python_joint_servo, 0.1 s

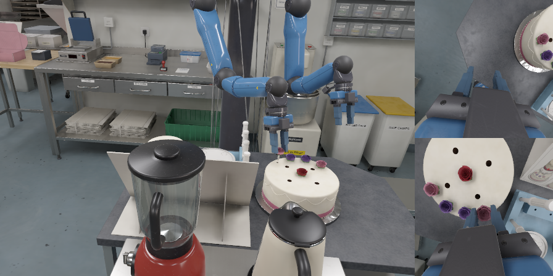R joints -27 30 77 -3 -89 8, 617 41 163, 29 10 -95, 31 -95 0, 31. L joints 18 4 123 2 -106 -5, 477 340 211, 35 8 -93, 22 -98 0, 46. Torso joints 804. Base. Camera 1598 -309 696, -89 8 -44, 7 100 3
right.servo_j([-0.463, 0.519, 1.340, -0.045, -1.548, 0.137])
right.gripper.move(0.031)
left.servo_j([0.323, 0.064, 2.151, 0.034, -1.852, -0.084])
left.gripper.move(0.046)
torso.move(0.804)
base.move(0.000, 0.000, 0.000)

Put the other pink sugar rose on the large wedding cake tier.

right.servo_j([-0.460, 0.514, 1.339, -0.044, -1.541, 0.135])
right.gripper.move(0.020)
left.servo_j([0.321, 0.064, 2.152, 0.033, -1.852, -0.083])
